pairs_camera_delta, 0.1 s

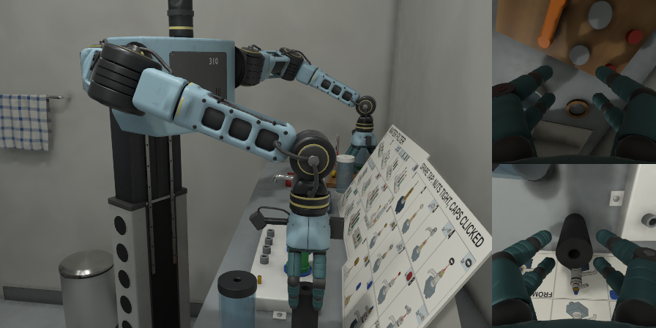R 96 200 688, 0 97 24, 15 -23 96, 48, tips 18 -32 131, 19 32 131, -19 32 131, -19 -32 131. L 407 16 1513, -1 97 24, 99 -3 13, 46, tips 19 31 131, 19 -31 131, -19 -31 131, -19 32 131. Base. Camera 464, 0 -97 -24

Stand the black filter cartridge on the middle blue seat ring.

R: position x=+0 y=+9 z=+2 rotation rx=-0.1 ry=+0.1 rz=-0.2 grip=+1 thumb thumb_x=+0 thumb_y=+0 thumb_z=+0 index index_x=+0 index_y=+0 index_z=+0 middle middle_x=+0 middle_y=+0 middle_z=+0 ring ring_x=+0 ring_y=+0 ring_z=+0 | L: position x=+0 y=+0 z=+0 grip=+1 thumb thumb_x=+0 thumb_y=+0 thumb_z=+0 index index_x=+0 index_y=-1 index_z=+0 middle middle_x=+0 middle_y=+0 middle_z=+0 ring ring_x=+0 ring_y=+0 ring_z=+0
